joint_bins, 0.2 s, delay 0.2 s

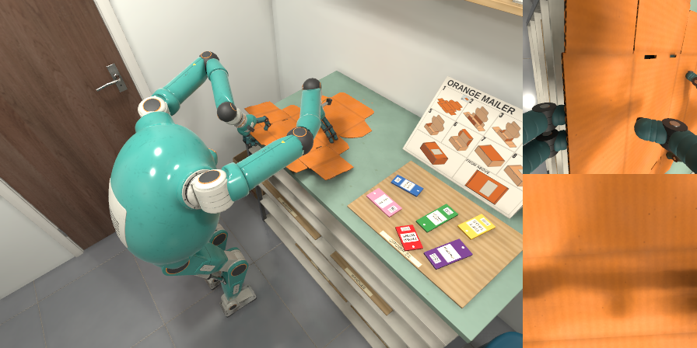R joints 108 25 -70 51 -101 86 -42, 654 -23 1, 13 -2 -99, -1 -100 1, 126, tips 0 -101 126, 12 102 129, -12 100 130. L joints 111 50 -80 139 -121 96 112, 424 64 53, 56 -1 -83, 83 -1 56, 40, tips 0 29 130, 12 -28 130, -12 -28 131. Torso joints 410. Base. Camera -59 -838 979, 29 59 -75, 82 -56 -12

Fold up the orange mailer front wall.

126 137 133 157 134 141 146 255 128 127 127 128 128 128 128 133 125 128 128 128 127 128 127 127 80 128 128 128 128 128 128 128 128 128 128 128 128 128
